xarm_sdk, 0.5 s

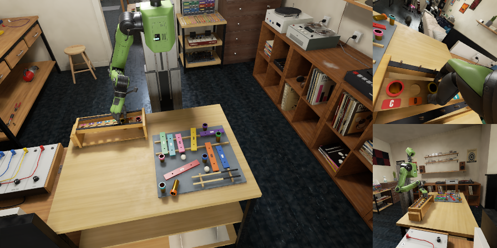R 396 -288 118, 0 0 -100, 87 -50 0, 23, tips 15 20 124, 15 73 126, 7 43 69, -10 41 61. Base. Camera 1441 -64 981, -73 11 -68, 18 98 -3
arm.set_servo_cartesian([395.6, -287.7, 118.4, 179.9, -0.3, 59.9])
arm.set_gripper_position(201)
arm.move_thumb(15.5, 20.5, 124.1)
arm.move_index(14.8, 72.8, 125.5)
arm.move_middle(6.6, 43.4, 69.0)
arm.move_ring(-9.9, 40.6, 61.4)
base.move(0.0, 0.0, 0.0)

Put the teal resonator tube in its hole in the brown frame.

arm.set_servo_cartesian([418.6, -307.4, 174.0, 178.5, 1.0, 53.1])
arm.set_gripper_position(199)
arm.move_thumb(15.1, 20.4, 124.1)
arm.move_index(14.6, 72.6, 125.5)
arm.move_middle(6.6, 43.6, 74.2)
arm.move_ring(-9.9, 40.2, 66.2)
